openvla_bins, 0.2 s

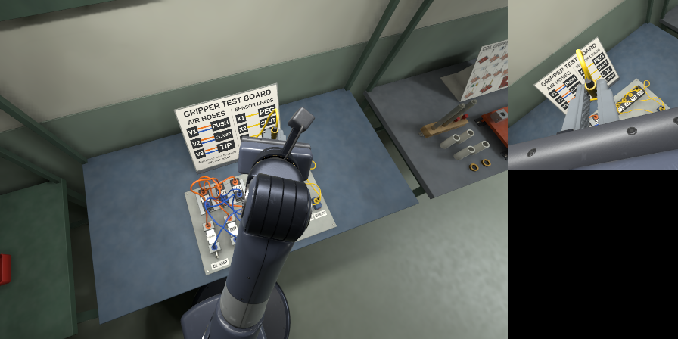R 38 -65 488, 6 -49 87, 99 11 0, 12. Base. Camera 1086, 3 -39 -92

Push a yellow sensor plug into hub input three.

166 115 150 128 130 134 0 128 128 128
